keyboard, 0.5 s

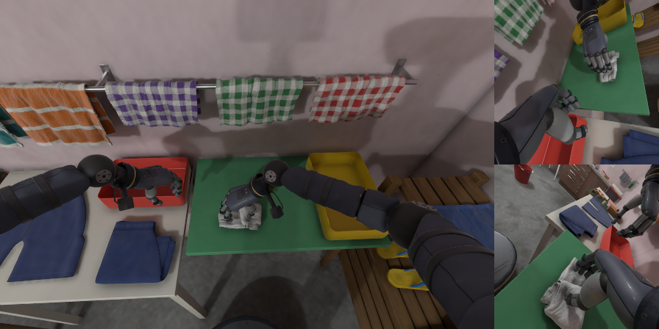R -25 668 339, -1 100 0, -99 -1 -14, 46, tips 15 15 124, 21 76 125, 4 76 125, -12 76 122, -28 78 110. L -240 586 361, 0 100 0, -79 0 -61, 38, tips 15 -21 124, 21 -74 125, 4 -73 125, -13 -74 121, -28 -75 109. Base. Head 0 50. Camera 1529, 0 77 64, 100 0 0

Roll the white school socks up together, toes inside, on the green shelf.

R> r13 j1 x2 thumb 0 2 0 L> x1
